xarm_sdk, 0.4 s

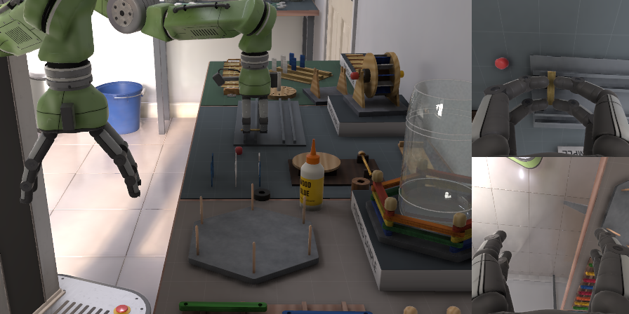R 462 -417 129, 0 0 -100, 89 45 0, 126, tips 18 -74 147, 18 74 147, -18 74 147, -18 -74 147. L 528 142 23, 0 0 -100, -34 94 0, 5, tips 19 11 130, 18 -10 131, -18 -10 131, -18 11 130. Base. Camera 951 -1079 503, -33 86 -39, 93 35 -1
right.set_servo_cartesian([462.1, -417.2, 128.6, -180.0, 0.1, 117.0])
right.set_gripper_position(850)
right.move_thumb(18.4, -73.8, 146.7)
right.move_index(18.4, 73.7, 146.7)
right.move_middle(-18.4, 73.7, 146.7)
right.move_ring(-18.4, -73.7, 146.7)
left.set_servo_cartesian([527.5, 142.4, 23.1, -179.8, 0.2, -160.1])
left.set_gripper_position(36)
left.move_thumb(18.5, 11.5, 130.3)
left.move_index(18.4, -9.9, 130.7)
left.move_middle(-18.4, -10.2, 130.5)
left.move_ring(-18.4, 11.4, 130.5)
base.move(0.0, 0.0, 0.0)

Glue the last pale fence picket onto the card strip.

right.set_servo_cartesian([461.5, -417.0, 128.9, -180.0, 0.2, 117.0])
left.set_servo_cartesian([491.3, 215.5, 49.9, -179.9, -0.2, -149.5])
left.set_gripper_position(0)
left.move_thumb(18.5, 8.7, 128.3)
left.move_index(18.4, -4.4, 127.5)
left.move_middle(-18.4, -5.4, 127.5)
left.move_ring(-18.4, 5.9, 127.3)
base.move(-0.1, 0.1, 0.0)
